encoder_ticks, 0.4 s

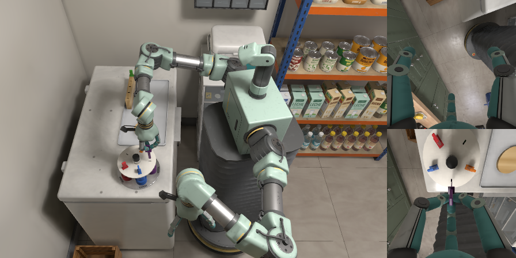R joints 103 15 -96 100 -110 102 3, 459 -9 210, 1 0 -100, -66 -75 -1, 5, tips 0 -12 146, 9 4 146, -9 5 146. L joints 121 72 -99 122 -117 129 -85, 359 363 289, 0 0 -100, 0 -100 0, 142, tips 0 82 147, 71 -41 147, -71 -41 147. Torso joints 411. Base. Camera 455 731 1275, -15 -59 -79, -98 21 3
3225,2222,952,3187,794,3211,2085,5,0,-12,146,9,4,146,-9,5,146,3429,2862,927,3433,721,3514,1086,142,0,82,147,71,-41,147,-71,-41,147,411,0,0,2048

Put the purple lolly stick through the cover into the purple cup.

3213,2226,949,3193,782,3199,2106,0,0,-4,142,2,-2,141,-2,1,142,3429,2862,927,3433,721,3514,1086,142,0,82,147,71,-41,147,-71,-41,147,411,0,0,2048
